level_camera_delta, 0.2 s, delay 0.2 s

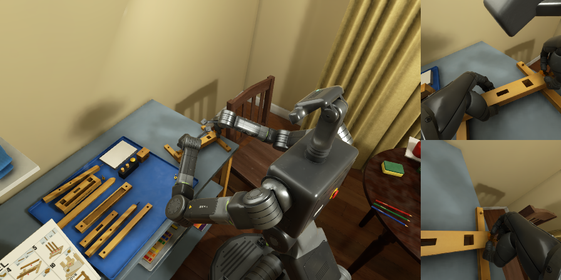R 111 1092 1112, 2 100 1, -16 -1 99, 10, tips 18 29 107, 18 63 107, 6 44 67, -10 41 59, -22 41 53. L -7 1098 1012, 32 90 28, 64 1 -77, 30, tips 16 -24 124, 24 -69 125, 7 -69 125, -10 -43 56, -22 -41 51. Base. Camera 1137, 5 72 70, 100 -7 0

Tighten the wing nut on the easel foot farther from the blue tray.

R500492501500500500501t500500500i500501500m500500507r500499505l500499505 L501509499499500500486t502467488i497517495m499516494r500500500l501501501 B500500500
